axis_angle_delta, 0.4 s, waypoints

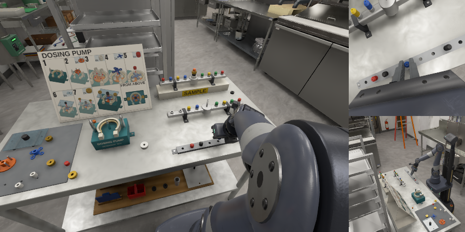R 372 -143 47, 47 -6 -88, -14 -99 -1, 15. Base. Camera 21 134 543, 71 -17 -69, -23 -97 0

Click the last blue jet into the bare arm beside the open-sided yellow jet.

position: 4.0 3.0 4.9; rotation: -0.02 0.00 1.00 7.1; gripper: 0.0
